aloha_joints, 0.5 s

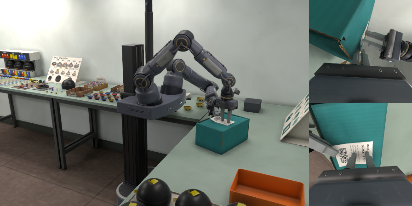R joints -17 52 -8 84 -18 49 -51, 534 -104 922, 0 0 -100, 97 -25 0, 28. L joints 55 106 64 116 30 -17 -51, 467 -61 923, 48 -86 -20, 28 -7 96, 6. Torso joints 576. Base. Camera 958 -1512 1475, -51 81 -30, 85 53 -1
[0.960, 1.850, 1.122, 2.022, 0.518, -0.305, -0.893, 0.06, -0.292, 0.905, -0.135, 1.474, -0.312, 0.860, -0.897, 0.26, 0.576, 0.000, 0.000, 0.000]

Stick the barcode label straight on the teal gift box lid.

[0.970, 1.812, 1.123, 2.051, 0.539, -0.301, -0.880, 0.15, -0.325, 0.894, -0.167, 1.536, -0.346, 0.765, -0.852, 0.26, 0.575, 0.000, 0.000, 0.000]
